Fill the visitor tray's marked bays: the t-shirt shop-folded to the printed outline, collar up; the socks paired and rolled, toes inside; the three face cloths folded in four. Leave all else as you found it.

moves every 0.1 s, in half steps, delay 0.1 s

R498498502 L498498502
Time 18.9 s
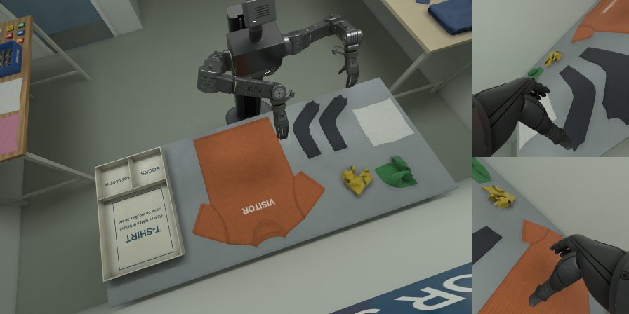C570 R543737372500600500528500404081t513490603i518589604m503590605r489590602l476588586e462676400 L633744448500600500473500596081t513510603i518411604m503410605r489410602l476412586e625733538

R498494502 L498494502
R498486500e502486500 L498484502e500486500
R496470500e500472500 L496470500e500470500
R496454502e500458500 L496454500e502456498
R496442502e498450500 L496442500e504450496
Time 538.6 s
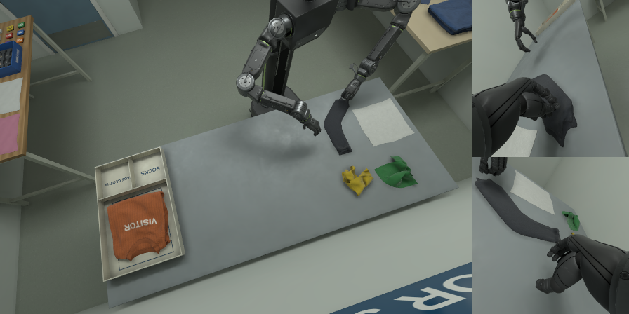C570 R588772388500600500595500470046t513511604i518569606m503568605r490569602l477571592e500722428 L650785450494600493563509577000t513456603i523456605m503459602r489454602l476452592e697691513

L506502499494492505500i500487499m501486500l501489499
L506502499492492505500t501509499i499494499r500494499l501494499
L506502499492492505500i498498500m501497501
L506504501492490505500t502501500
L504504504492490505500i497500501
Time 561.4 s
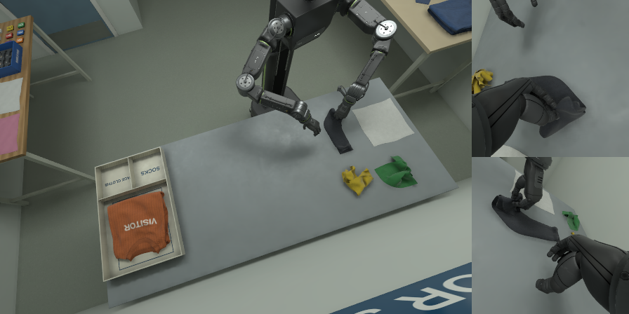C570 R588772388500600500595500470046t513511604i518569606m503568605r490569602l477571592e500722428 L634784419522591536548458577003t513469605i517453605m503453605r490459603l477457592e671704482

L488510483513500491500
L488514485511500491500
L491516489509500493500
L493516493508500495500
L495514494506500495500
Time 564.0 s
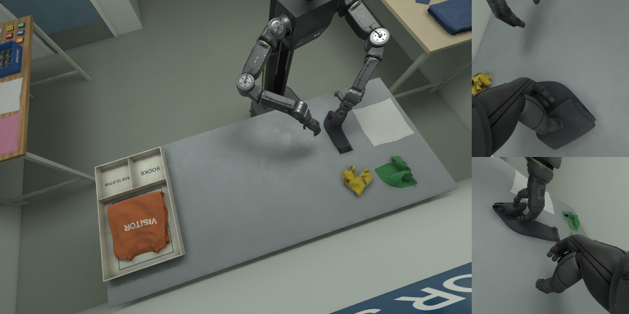C570 R588772388500600500595500470046t513511604i518569606m503568605r490569602l477571592e500721428 L631788413519593531549464579034t513484605i518437605m503437606r489438603l477437592e666713480

L498498502479500514500
L498498502479500514500
L500500502479500514500
L500500502479500514500
L500500502479500514500
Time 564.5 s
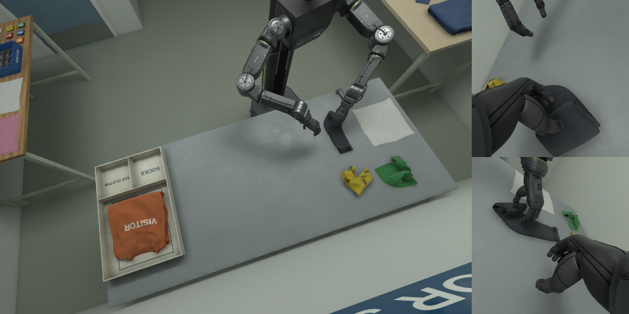C570 R588772388500600500595500470046t513511604i518569606m503568605r490569602l477571592e500721428 L630788413509598515552482583036t513485604i518437605m503436606r490436602l476434592e673714485

L500498502479500512500
hold
L498500502492500505500
L500500502
hold
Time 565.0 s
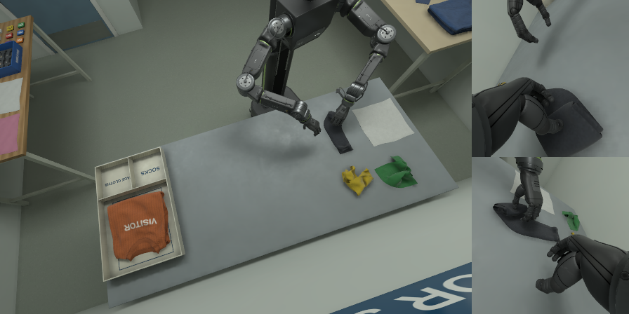C570 R588772388500600500595500470046t513511604i518569606m503568605r490569602l477571592e500721428 L630788412503600505553494585036t513485604i518437605m503436606r490436602l476434592e678716489

hold
hold
L500492504496500502500t500502500i500498500m501498500r500498500l501498500
L501484506492500505500t500503500i500497500m501497500r500497500l501497500e513492511
L503476508487500509500e522492518
L505474512483500512500r500499500l500499500e529496527
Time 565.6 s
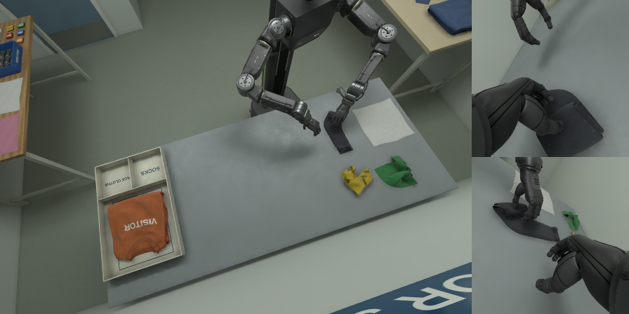C570 R588772388500600500595500470046t513511604i518569606m503568605r490569602l477571592e500722428 L630787412501600501553498585040t512487604i518435605m504434606r490434602l477432592e679716490

L510474515479500514500e534502535
L512476521477500514500
L515478527477500514500
L517482534477500514500
L522486536477500514500
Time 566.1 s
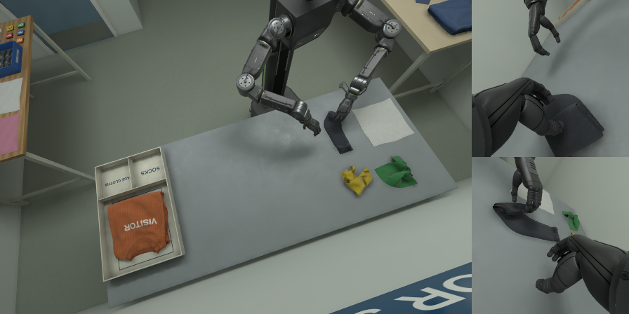C570 R588772388500600500595500470046t513511604i518569606m503568605r490569602l477571592e500722428 L632782415491599486552517584041t512488604i518434605m504433606r490433602l477431592e686716498

L522494538479500514500
L519502532481500512500
L515510529485500510500
L512514523487500507500
L508512519491500507500
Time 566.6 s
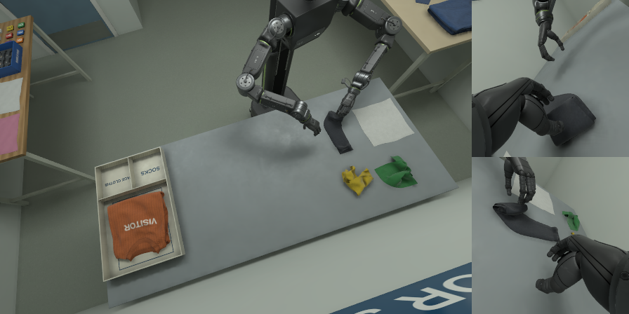C570 R588772388500600500595500470046t513511604i518569606m503568605r490569602l477571592e500722428 L636781421483594472550533580042t512488604i518434605m504433606r490433602l477431592e693722511

L505508514
hold
hold
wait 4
L498498502
L496498500
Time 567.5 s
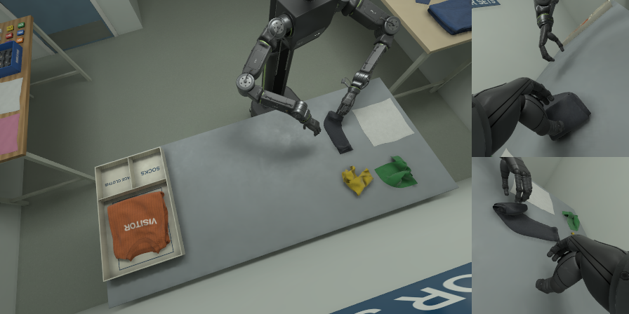C570 R588772388500600500595500470046t513511604i518569606m503568605r490569602l477571592e500722428 L637783423480593469549537579042t512488604i518434605m504433606r490433602l477431592e694725514

hold
L498500502
hold
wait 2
L498506502
L498512502
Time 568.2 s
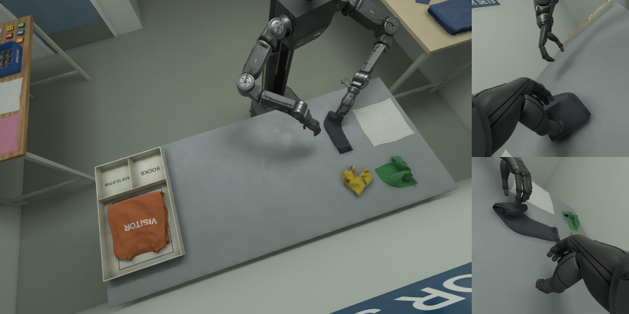C570 R588772388500600500595500470046t513511604i518569606m503568605r490569602l477571592e500722428 L637783423480593469549537579042t512488604i518434605m504433606r490433602l477431592e694725514

L498522502498500500500
L498528500
L498534500
L498534500
L498530500
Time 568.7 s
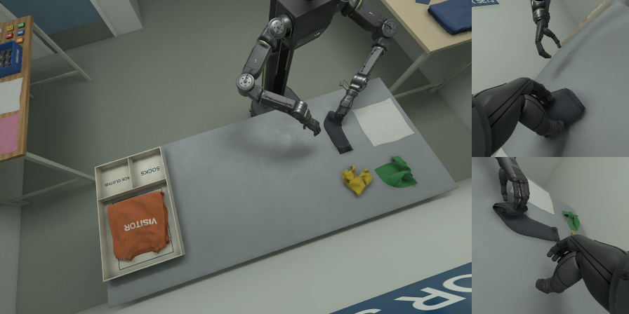C570 R588772388500600500595500470046t513511604i518569606m503568605r490569602l477571592e500722428 L636789422480593468549538579042t512488604i518434605m504433606r490433602l477431592e692728514

L500522502
L500514502
hold
hold
hold
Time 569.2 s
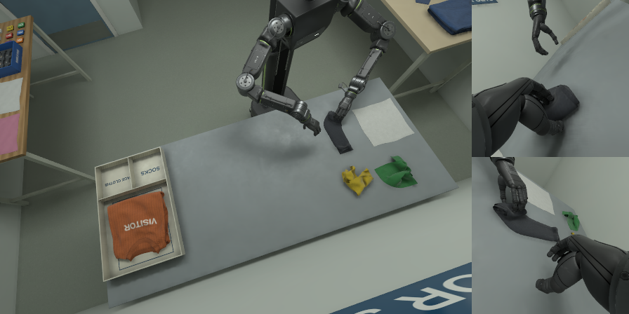C570 R588772388500600500595500470046t513511604i518569606m503568605r490569602l477571592e500722428 L636792422480593468549538579041t513487604i518434605m504433606r490433602l477431592e691730513

hold
L498502502
Lt500502501
Lt500498501i500502500m500503500r500502500l500502500
L498502502496500502500t500492500i500508500m500508500r500508500l500508500
L498504500490500505500t500488500i500512500m500512500r500512500l500512500
L498502498487500507500t501492498i500504499m500503499r500507500l500507500
L498500498485500510500t502476492i500513496m500507497r500506500l500506500
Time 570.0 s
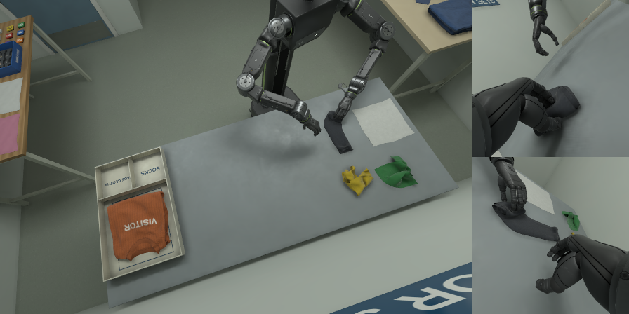C570 R588772388500600500595500470046t513511604i518569606m503568605r490569602l477571592e500722428 L636793422479591466548541578025t512479605i518442606m504442606r490441603l477441592e691731513

L498498500487500509500t505463481i499521492m500511495r500506500l500505500
L498498498487500509500t505463479i499523492m500513496
L498500498487500509500t504473484i499519493
L496500496487500509500t504476486r500503499l500502500
L496498496487498507500t503480489i500518494r500504499l500503500
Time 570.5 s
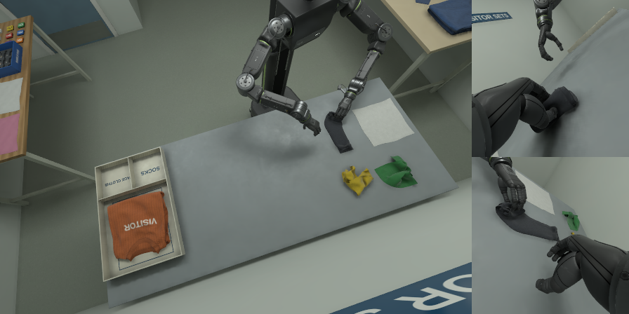C570 R588772388500600500595500470046t513511604i518569606m503568605r490569602l477571592e500722428 L635792421472586456545552573005t514463600i516446605m503446604r490447603l477446592e690734515

L496498496487498507500t502485493i501516495m500508498l500503500
L496498496488500505500t501491497i501512497m500506499r500504500
Lt500496499i501509498m500504499l500502500
L498498500498500502500t500498500i500507498m500504499r500504500l500502500
L500498502t499500501i500506499m500503500
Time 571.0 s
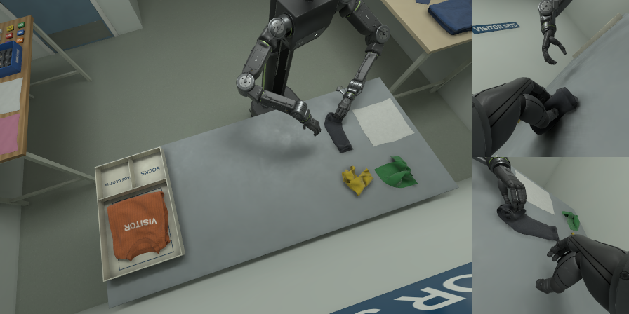C570 R588772388500600500595500470046t513511604i518569606m503568605r490569602l477571592e500722428 L634792419469581450543559569006t514466602i517446605m503447605r489450603l477450592e688738516

Lt499501501i500505499m500502500
Lt499501501i501503500
Lr500502499l500501500
Lt499500500
Lr500502499l500502500
hold
Lt499499500
hold
Lt499499500
Lr500502500
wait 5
L498496500504500498500
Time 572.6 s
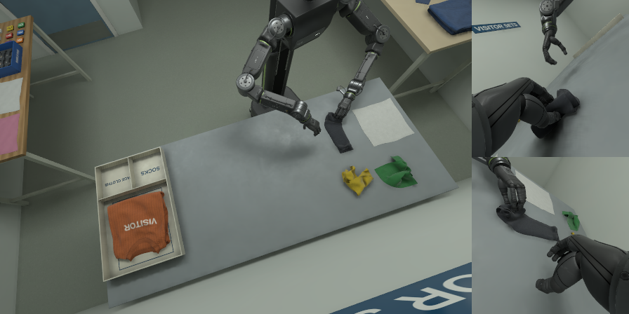C570 R588772388500600500595500470046t513511604i518569606m503568605r490569602l477571592e500722428 L635792420469581450542559569010t513471605i518448606m503449605r489454603l476453592e688738517

L496492498509498493500
L496486496515496490500
L493480495521496488500
L493478493525496486500
L491476491528496483500m500501500
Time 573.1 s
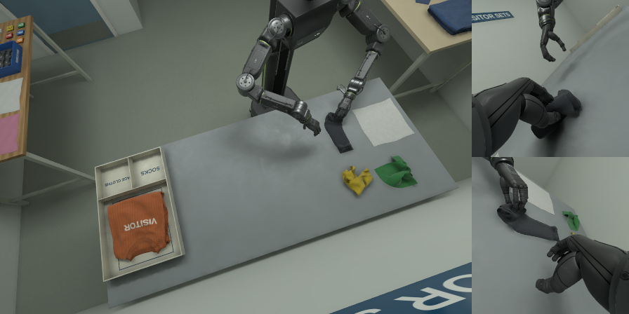C570 R588772388500600500595500470046t513511604i518569606m503568605r490569602l477571592e500722428 L634790419475587458544549575010t513472605i518449606m503449605r489454603l476453592e688737516

L491478491530494483500
L491478489530492483500
L491482489530490483500
L491482487529488485500e485468449
L491482487529488485500e481466446
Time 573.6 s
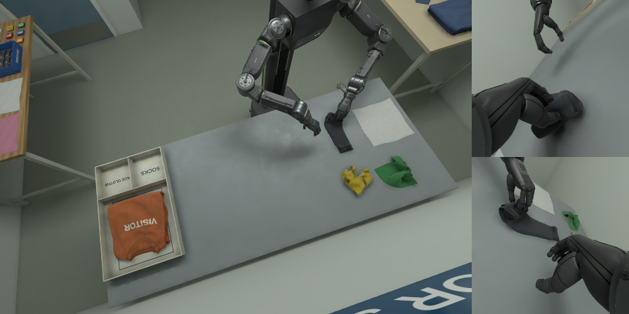C570 R588772388500600500595500470046t513511604i518569606m503568605r490569602l477571592e500722428 L632786416488597478544525586010t513472605i518449606m503449605r489454603l476453592e687732509

L491484487529488485500
L491486487529490485500
L491488487527490487500
L493490489521492490500
L495492492515494492500
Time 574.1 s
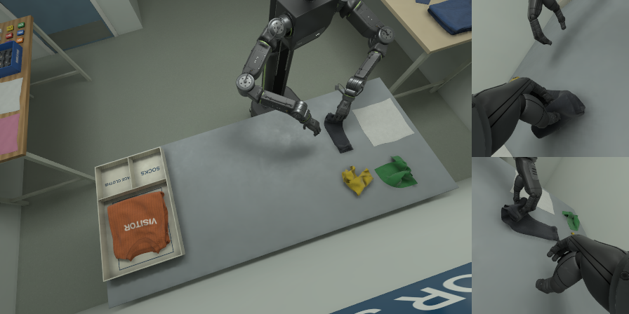C570 R588772388500600500595500470046t513511604i518569606m503568605r490569602l477571592e500722428 L631784414499600499538501593010t513472605i518449606m503449605r489454603l476453592e682726498

L498496496510496495500
L498496500
hold
hold
hold
hold
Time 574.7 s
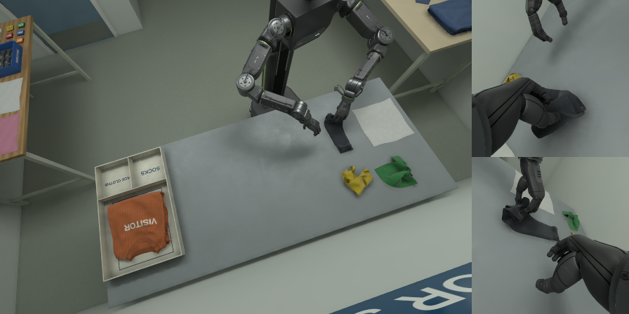C570 R588772388500600500595500470046t513511604i518569606m503568605r490569602l477571592e500722428 L630783413502600505536495593010t513472605i518449606m503449605r489454603l476453592e680724493

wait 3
L500500502504500500500
L500500500508498497500
L498500498512494497500
L498500496514492495500
L497502492518490494500
L497502490519490492500
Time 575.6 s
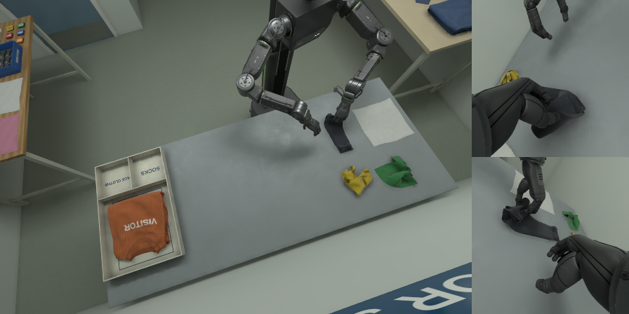C570 R588772388500600500595500470046t513511604i518569606m503568605r490569602l477571592e500722428 L630783412503599511533488594010t513472605i518449606m503449605r489454603l476453592e677723491

L495502488521490492500
L495502488521490492500
L495504488522490494500
L497504486520488494500
L498504484520486494500
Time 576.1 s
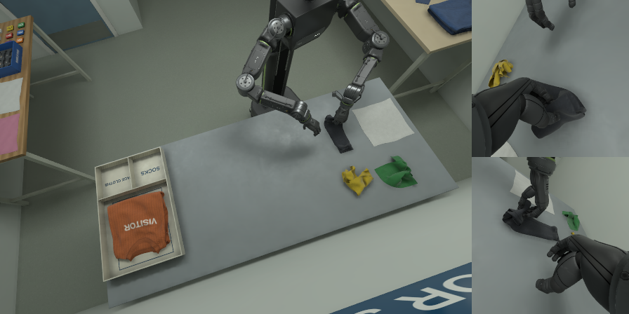C570 R588772388500600500595500470046t513511604i518569606m503568605r490569602l477571592e500722428 L629784410507596527525472593010t513472605i518449606m503449605r489454603l476453592e669721484

L498506482520486496500
L498506480518486496500
L498506480516486496500
L500506480512486497500
L502504482508488497500
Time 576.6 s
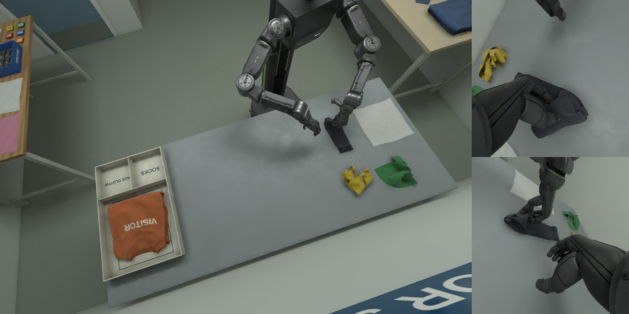C570 R588772388500600500595500470046t513511604i518569606m503568605r490569602l477571592e500722428 L629786406506591542514458589010t513472605i518449606m503449605r489454603l476453592e656721477

L502504484504490500500
L503502486502490500500
L503502488502492500500
L501500492502494498500
hold
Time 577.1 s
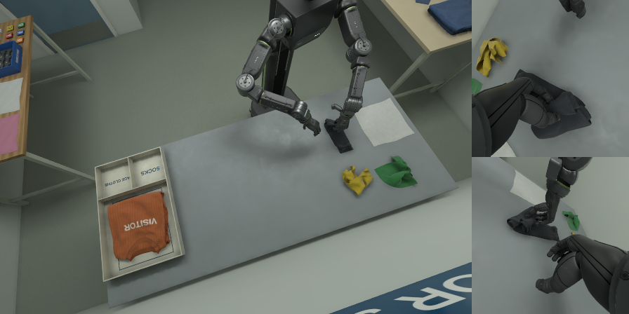C570 R588772388500600500595500470046t513511604i518569606m503568605r490569602l477571592e500722428 L629787401503588547507453588010t513472605i518449606m503449605r489454603l476453592e645721473

hold
L502498504
hold
hold
hold
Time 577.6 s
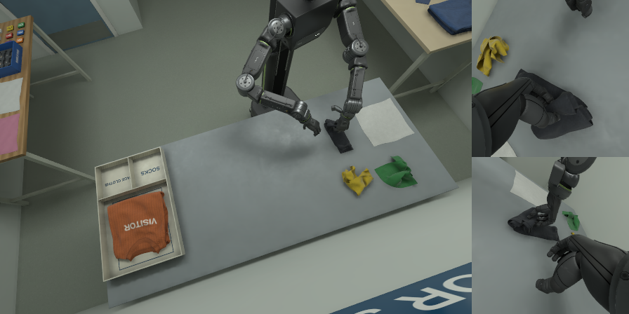C570 R588772388500600500595500470046t513511604i518569606m503568605r490569602l477571592e500722428 L629787400503588547505453588010t512472605i518449606m503449605r489454603l476453592e642720472

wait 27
L501498506t500501500i500499500m500499500r500499500l500498500
L501498508t500507500i500493500m500493500r500491500l499491501
L501500508t500513500i500487500m500487500r500484500l499484501
L501500508t500513500i500487500m500487500r501482500l500485500
L501500508
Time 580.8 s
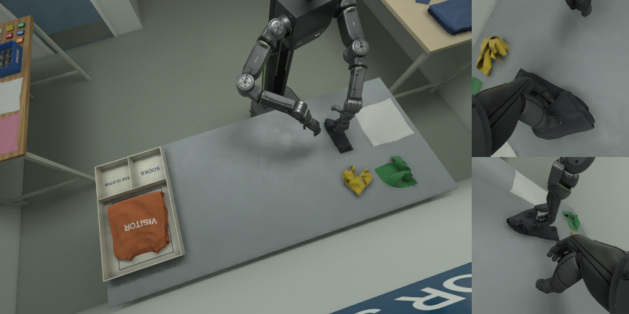C570 R588772388500600500595500470046t513511604i518569606m503568605r490569602l477571592e500722428 L629787401503588547505453588022t512478605i518443606m503443605r489447603l476445593e643720473

Ll501493499
L501500508
L501500508
L501500508
hold
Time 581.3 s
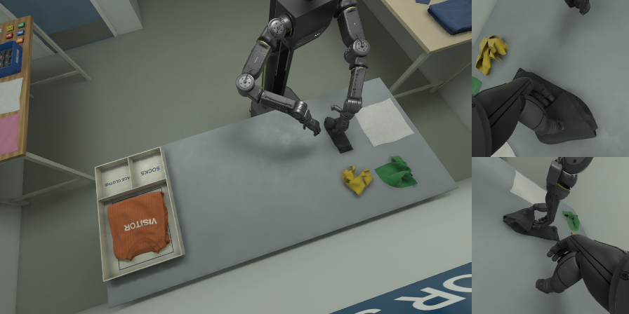C570 R588772388500600500595500470046t513511604i518569606m503568605r490569602l477571592e500722428 L629788401503588547505453588040t512487605i518434606m503435605r490434603l476433592e644721473

L501500508
hold
hold
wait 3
L501496506
L501496508
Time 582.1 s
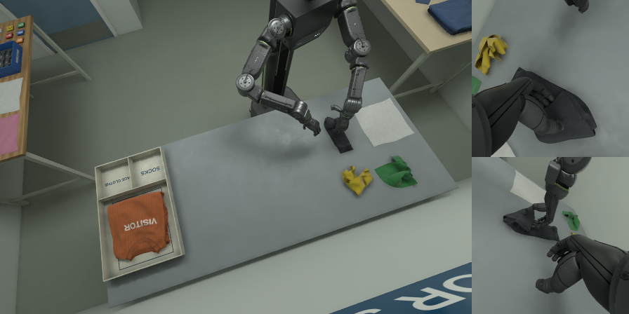C570 R588772388500600500595500470046t513511604i518569606m503568605r490569602l477571592e500722428 L629788402503588547505453588040t512487605i518434606m503435605r490434603l476433592e645721473

hold
hold
hold
L501500510
L501500514
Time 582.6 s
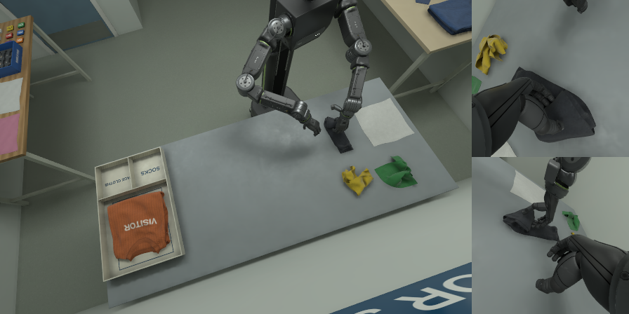C570 R588772388500600500595500470046t513511604i518569606m503568605r490569602l477571592e500722428 L630788402503588547505453588040t512487605i518434606m503435605r490434603l476433592e646721474

L502500520
L502500520
L502500522
L500498520
L502498520
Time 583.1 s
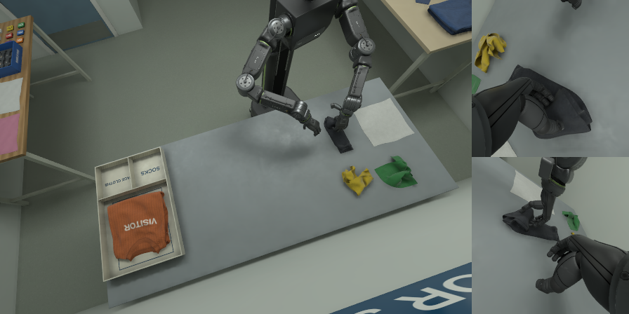C570 R588772388500600500595500470046t513511604i518569606m503568605r490569602l477571592e500722428 L630788405503588547505453588040t512487605i518434606m503435605r490434603l476433592e652722475

L502498518
L502498520
L500498518e515498507
L501498514e511494505
hold
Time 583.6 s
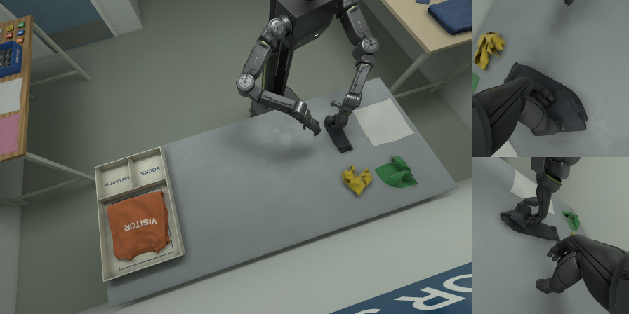C570 R588772388500600500595500470046t513511604i518569606m503568605r490569602l477571592e500722428 L630788409503588547505453588040t512487605i518434606m503435605r490434603l476433592e657722477

hold
hold
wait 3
L500500502
hold
hold
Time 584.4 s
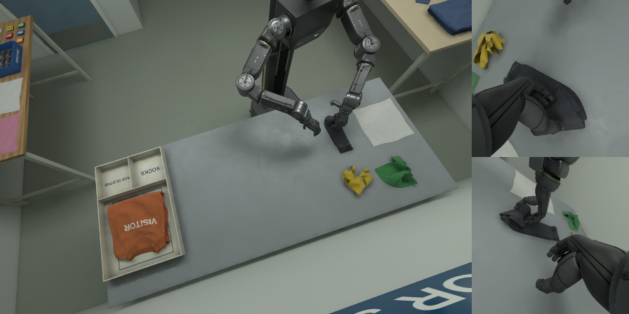C570 R588772388500600500595500470046t513511604i518569606m503568605r490569602l477571592e500722428 L630788409503588547505453588040t512487605i518434606m503435605r490434603l476433592e657721478

hold
L500494498494500501500t500498500i500502500m500502500r500502499l500501500
L499488494488500501500
L501482492480500502500
L501476494474500503500
L502470498470500503500
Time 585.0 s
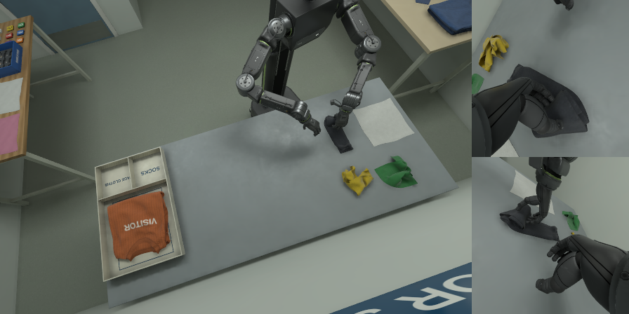C570 R588772388500600500595500470046t513511604i518569606m503568605r490569602l477571592e500722428 L630787408503591542505458591036t512485605i518436606m503437605r490436602l476434592e659721478

L502466502466500503500
L500466504464500502500
L501470506462500502500
L501476510462500504500
L503484514462502506500e546506538
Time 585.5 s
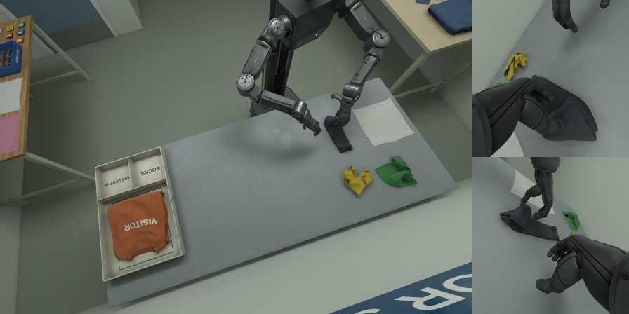C570 R588772388500600500595500470046t513511604i518569606m503568605r490569602l477571592e500722428 L630781406502598518505482598036t512485605i518436606m503437605r490436602l476434592e671719485

L506488522464504504500
L509492529464506504500
L511494535466506503500
L512496537468506503500
L511496535474504503500
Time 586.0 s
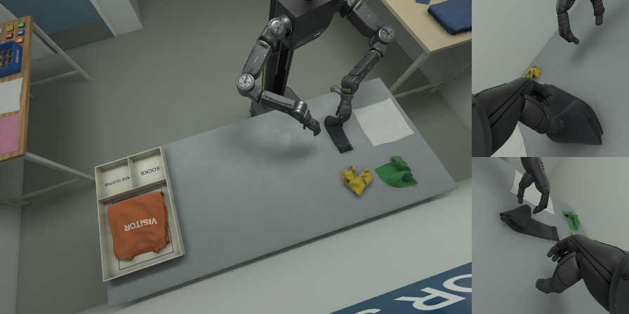C570 R588772388500600500595500470046t513511604i518569606m503568605r490569602l477571592e500721428 L631778410499599490508510599036t512485605i518436606m503437605r490436602l476434592e681722495

L509498529480504502500
L506500520488502501500
L503500510
hold
hold
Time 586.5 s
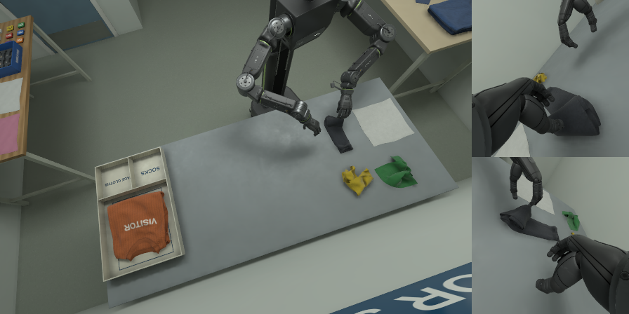C570 R588772388500600500595500470046t513511604i518569606m503568605r490569602l477571592e500721428 L633778414498597476511524596036t512485605i518436606m503437605r490436602l476434592e686727503

hold
R501498506500498500500 L500498504
R503498508 L501498508 B502500498
R503498510 L501498512500498500500 B504500497
R503500512500498500500 L501500514 B505501496
R505500514 L504500518500496502500 B506501495
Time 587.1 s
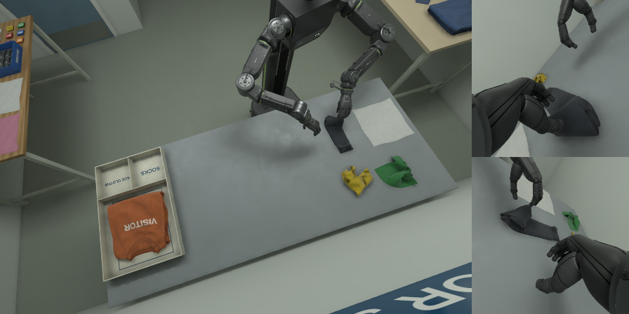C570 R588772388500600500596500470046t513511604i518569606m503568605r490569602l477571592e500722428 L633778414498597476511524596036t512485605i518436606m503437605r490436602l476434592e687727502

R506498520500496500500 L504498524 B508501493
R506496522 L503498528500496500500 B509501492
R506498523500496500500 L501500530500496500500 B510501491
R507498525500496500500 L503500534500496500500 B511501491
R507500529500494500500 L504500538500496500500 B512501490
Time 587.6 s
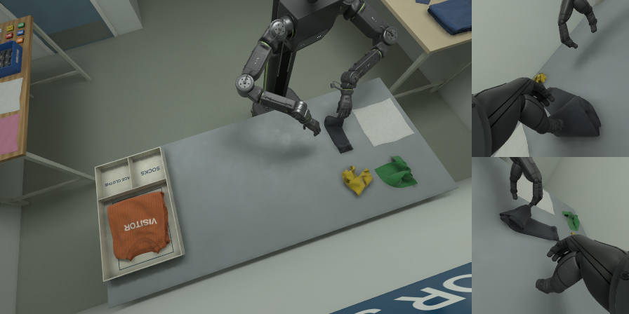C570 R588772388500600500595500470046t513511604i518569606m503568605r490569602l477571592e499722427 L633778414497597476510524596036t512485605i518436606m503437605r490436602l476434592e690728499

R509500531500494500500 L504498538500494500500e512502519 B513501489
R509498533500494500500 L504500542500494500500e512500519 B514501488
R511498535500494500500 L504500544500494500500 B515501487
R511498535500494500500 L504500546500494500500 B516501487
R512500537500494500500 L505500548500494500500 B516502486
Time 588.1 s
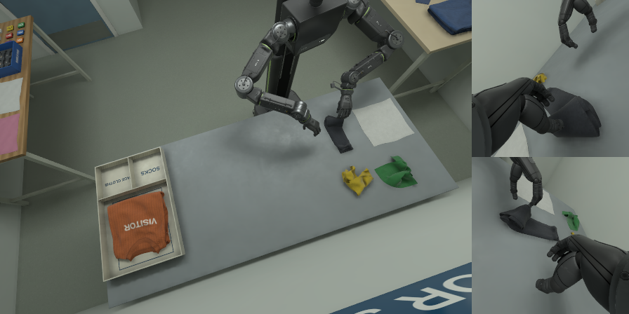C570 R588772388500600500595500470046t513511604i518569606m503568605r490569602l477571592e498722424 L633778414497597476511524596036t512485605i518436606m503437605r490436602l476434592e696729494

R510500539500492500500 L505498548500494500500 B516502486
R510498541500492500500 L505498550500492500500 B517502486
R512498541500492500500 L505498552500492500500 B517501486
R512498539500494500500 L503500550502492500500 B517501485
R512500539500494500500 L503500550502494500500 B517501485
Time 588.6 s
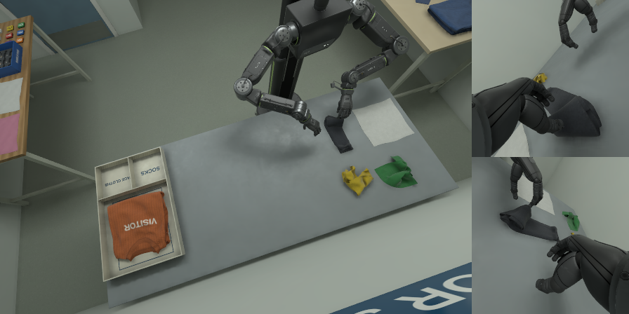C570 R588772388500600500596500470046t513511604i518569606m503568605r490569602l477571592e497722422 L633778414497597475510525596036t512485605i518436606m503437605r490436602l476434592e702731486

R510498539500492500500 L503500550500494500500 B517502485
R510500539500492500500 L505500550500494500500e508504521 B516502486
R510498537500492500500 L505500548500492500500e508504519 B516502486
R510498537500494500500 L503498548500494500500e506504518 B516501487
R509498535500494500500 L502498544500494500500 B515501487
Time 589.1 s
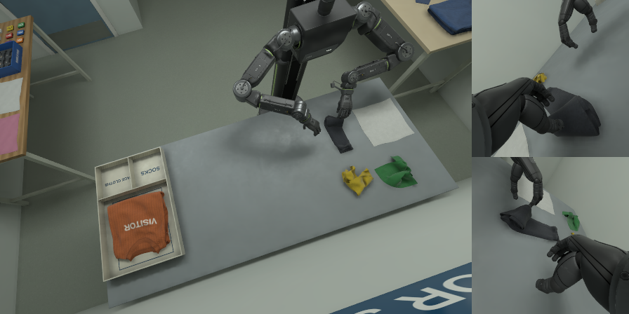C570 R588772388500600500596500470046t513511604i518569606m503568605r490569602l477571592e496723420 L633778414497597476511524596036t512485605i518436606m503437605r490436602l476434592e706733478

R509500533500494500500 L502500542500494500500 B514501488
R509498531500494500500 L504500540500494500500 B513501488
R509498531500494500500 L504500540500494500500 B513501489
R509498527 L504500536 B512501490
R509500525500496500500 L503500532500496500500 B510501492
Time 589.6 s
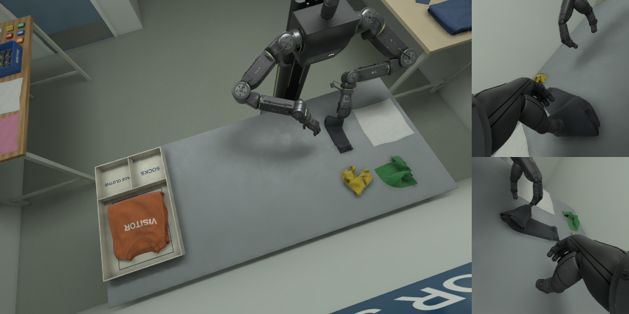C570 R588772388500600500596500470046t513511604i518569606m503568605r490569602l477571592e495723417 L633778414497597476510525596036t512485605i518436606m503437605r490436602l476434592e709735470

R506500522500496500500 L503500528500496500500 B509501493
R504498522 L503498526 B508501493
R504498518500496500500 L502498522500496500500 B506501494
R503498514 L502500516 B505501496
R503498512 L499500514 B504500497
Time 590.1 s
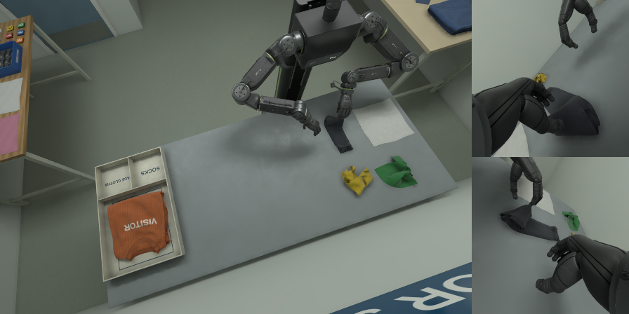C570 R588772388500600500596500471046t513511604i518569606m503568605r490569602l477571592e494724416 L633778415497597476510525596036t512485605i518436606m503437605r490436602l476434592e711737466

L501498510
R500500504
L498498504
hold
hold
